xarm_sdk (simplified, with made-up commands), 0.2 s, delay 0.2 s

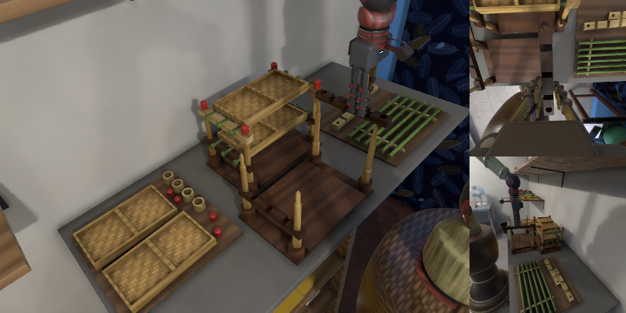R 406 -188 286, 0 -1 -100, 1 -100 1, 25. Base. Camera 25 516 811, 60 -44 -67, -66 -74 -10
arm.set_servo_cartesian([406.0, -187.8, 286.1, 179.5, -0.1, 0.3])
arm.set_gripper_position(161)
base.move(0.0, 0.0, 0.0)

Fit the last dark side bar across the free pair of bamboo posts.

arm.set_servo_cartesian([413.1, -177.9, 251.3, 179.7, -0.2, 0.3])
arm.set_gripper_position(79)
